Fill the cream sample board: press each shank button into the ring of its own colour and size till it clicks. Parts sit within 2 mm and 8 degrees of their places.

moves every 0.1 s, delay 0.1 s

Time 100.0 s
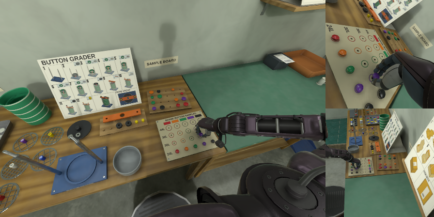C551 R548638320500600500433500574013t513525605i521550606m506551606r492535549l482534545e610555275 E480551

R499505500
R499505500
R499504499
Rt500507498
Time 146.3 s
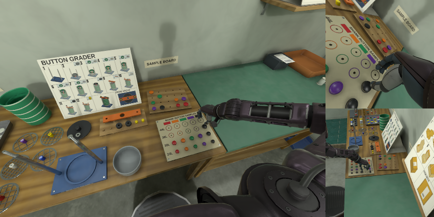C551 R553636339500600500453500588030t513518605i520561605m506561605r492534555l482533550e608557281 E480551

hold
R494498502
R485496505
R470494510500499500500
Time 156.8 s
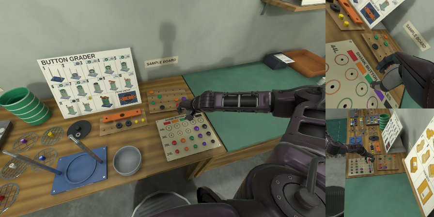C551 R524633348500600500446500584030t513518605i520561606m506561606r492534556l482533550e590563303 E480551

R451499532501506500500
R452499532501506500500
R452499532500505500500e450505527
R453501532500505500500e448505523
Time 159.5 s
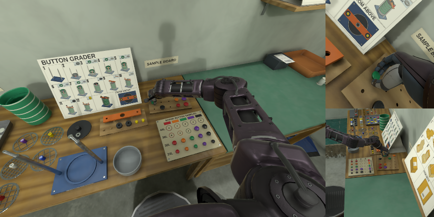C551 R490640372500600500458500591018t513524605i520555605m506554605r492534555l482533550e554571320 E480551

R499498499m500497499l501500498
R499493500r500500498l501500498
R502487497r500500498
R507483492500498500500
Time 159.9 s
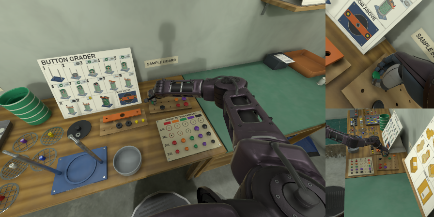C551 R490639372500600500458500591016t513525605i520555605m505554605r492534552l483533547e555571320 E480551

R517484482500496500500r500500498l500500498
R528488470500494500500
R538493461500492500500e550488483
R542496457500491500500e553490477
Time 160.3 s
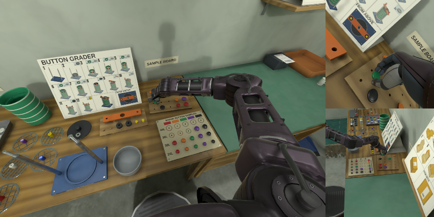C551 R498633364500600500453500588017t513525605i520555605m505554605r492534550l482533545e570567316 E480551

R542499457499491500500r500501499l500501499e549492474
R541500457499491500500e547493470
R542500457499490500500
R541500457500490500500
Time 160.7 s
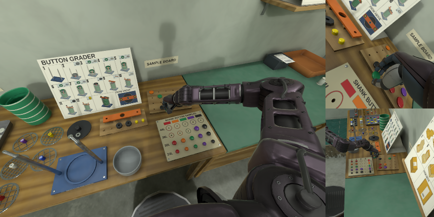C551 R512633350500600500444500583016t513525605i520555605m505554605r492534549l482534544e584564308 E480551

R541503457500491500500r499501499l500501499
R541507457499491499500
R535510464499492499500
R523511476499494500500
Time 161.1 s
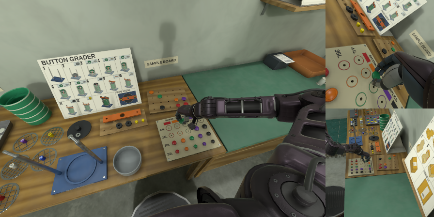C551 R530634332500600500433500574016t513525605i520555605m505554605r491535548l482535543e602561289 E480551

R511509487
R504505495
hold
hold
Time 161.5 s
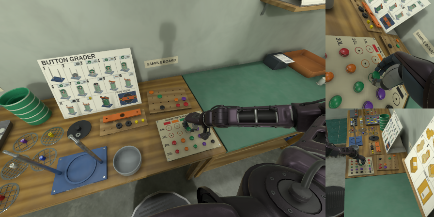C551 R535637327500600500430500571016t513525605i520555605m505554605r491535548l482535543e604560286 E480551

hold
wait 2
R498500501
hold
hold
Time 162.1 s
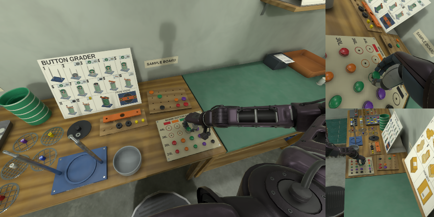C551 R534637327500600500430500572016t513525605i520555605m505554605r491535548l482535543e604560287 E480551

hold
R500501499
R500503499
R500505499
R499505500
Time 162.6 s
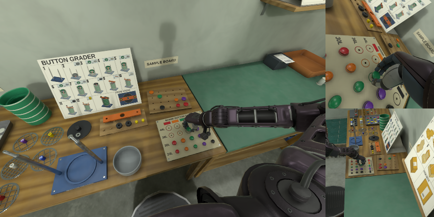C551 R535638327500600500430500572016t513525605i520555605m505554605r491535548l482535543e604560287 E480551

R499505500
R499505500
Rt500508498
hold
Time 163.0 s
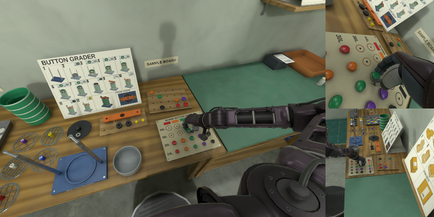C551 R535640327500600500430500572017t513525605i520555605m505554605r491535548l482535543e603561287 E480551

hold
Rt500504499i500498499m500498499
Rt501500500i500501500m500499500
Rt500498500i500502500m500502500
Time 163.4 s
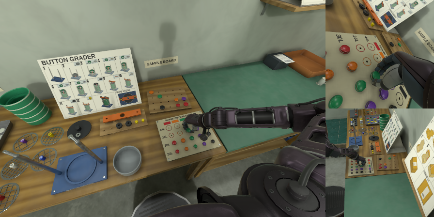C551 R535640327500600500430500572018t512524605i520555605m505554605r491535548l482535543e603561288 E480551

Rt500496500i500504500m500505500
Rt500493500i500507500m500508500r500500502l500500501
Ri500505500m500506500l500498502
Rt500496500i500502500r500499505l501498503
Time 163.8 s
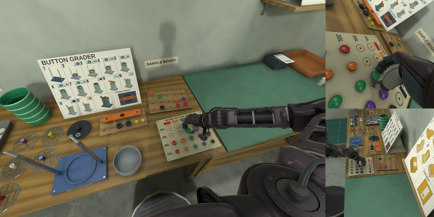C551 R535640327500600500430500572028t512519605i520560605m505560605r491535549l482535544e603561287 E480551

Rt500499500l500499502
Rr500499504l500500502
hold
R499497499l500500501
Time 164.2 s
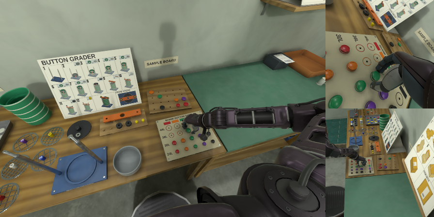C551 R535640327500600500430500572031t512517605i520561605m505562605r491534554l482533547e603561288 E480551

R499492499r500500501l501500501
R495490503r500500501l501500501
R489492511l501500501
R486497514l500500501
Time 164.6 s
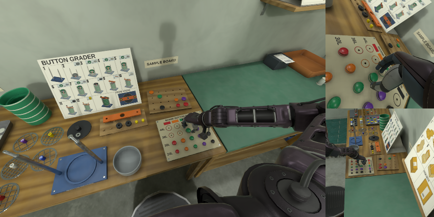C551 R533637329500600500430500572031t512517605i520561605m505562605r491534555l482533548e603561288 E480551

R489502511l500500501
R495508506l500500501
R499514503
R501515502l500500501
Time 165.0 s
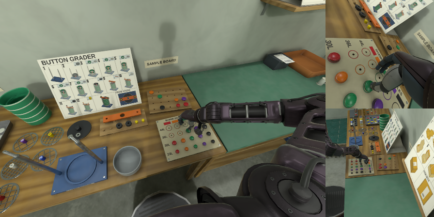C551 R530639333500600500430500571033t513515605i520561605m505562605r491534555l482533549e600562292 E480551

R502515501t500503499
R502508501t501504500
R502496500t501504500
R500490500t501504501l501500500
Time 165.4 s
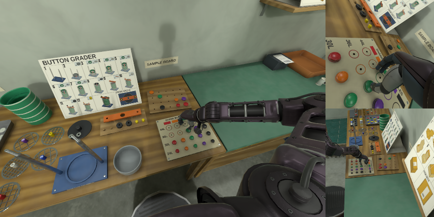C551 R531639333501600499430501571032t512516604i520561605m505562605r491534555l482533550e600562293 E480551

R499489499502500501500t500502500
Rt500499500
hold
hold
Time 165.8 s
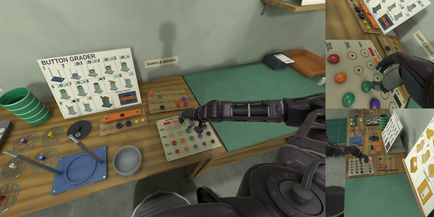C551 R531636332500600500430500572030t513518604i520561605m505562605r491534555l482533550e601561291 E480551

R497497511500504500500
R495495522500508500500e491497513
R492494535500512500500e486498519
R492494543500515500500
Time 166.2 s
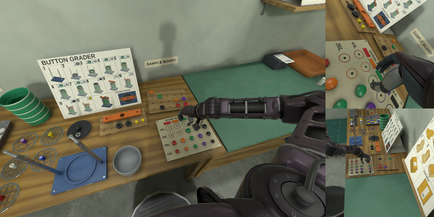C551 R530635337500600500435500576031t513517604i520561605m505562605r491534555l482533550e600561293 E480551

R491496548500517500500
R491498549501517500500
R491499548501517499500
R491500548501517499500
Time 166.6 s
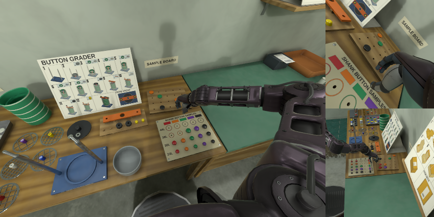C551 R526633358500600500456500590031t513517604i520561605m505562605r491534555l482533550e589563304 E480551

R491502548500517500500
R491504546501516500500
R493507535501513500500e472504517
R496508521501508500500e480505511
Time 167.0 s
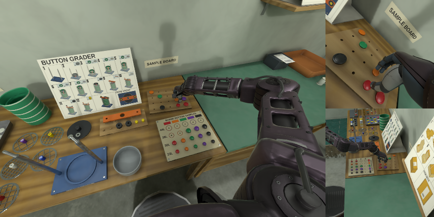C551 R523635376500600500476500597031t513517604i520561605m505562605r491534555l482533550e577565312 E480551

R498505509
hold
R500500499
hold
